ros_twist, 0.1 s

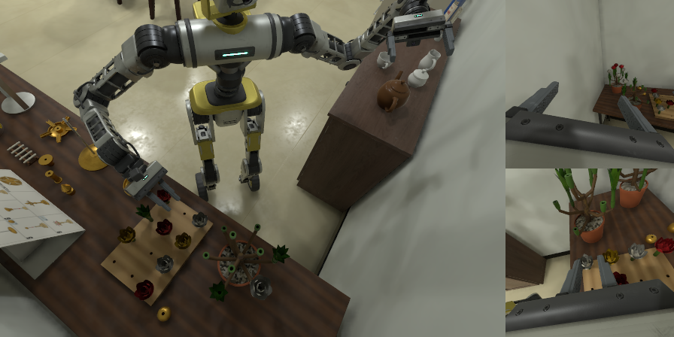R 421 -263 213, 59 53 -61, 67 -75 0, 29. L 319 421 559, 91 -41 -10, -42 -83 -36, 110. Base. Camera 733 -157 918, -45 20 -87, 26 96 8

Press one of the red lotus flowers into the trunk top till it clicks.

right_twist: {linear: {x: -0.177, y: -0.106, z: -0.112}, angular: {x: 0.04, y: -0.05, z: -0.04}}
right_gripper: {position: 0.026}
left_twist: {linear: {x: 0.000, y: 0.000, z: 0.000}, angular: {x: 0.00, y: 0.00, z: 0.00}}
left_gripper: {position: 0.110}
cmd_vel: {linear: {x: 0.000, y: 0.000}, angular: {z: 0.00}}
